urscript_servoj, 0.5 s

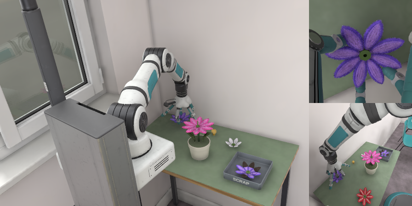R joints -23 72 59 4 48 8, 683 285 60, -1 6 -100, 98 21 0, 74, tips 0 -46 146, 109 -35 133, 27 38 147, -26 35 147, -108 -35 133. Torso joints 757. Base. Camera -497 -713 1017, 61 63 -48, 66 -74 -12
servoj([-0.4075, 1.2511, 1.0330, 0.0769, 0.8415, 0.1419])
rq_move(135)
set_thumb([0.000, -0.046, 0.146])
set_index([0.109, -0.035, 0.133])
set_middle([0.027, 0.038, 0.147])
set_ring([-0.026, 0.035, 0.147])
set_little([-0.108, -0.035, 0.133])
set_torso([0.757])
set_base([0.000, 0.000, 0.0000])

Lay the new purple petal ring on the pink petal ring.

servoj([-0.4035, 1.1621, 1.1061, 0.0759, 0.8575, 0.1392])
rq_move(159)
set_thumb([0.000, -0.043, 0.146])
set_index([0.110, -0.036, 0.132])
set_middle([0.026, 0.034, 0.146])
set_little([-0.107, -0.035, 0.134])
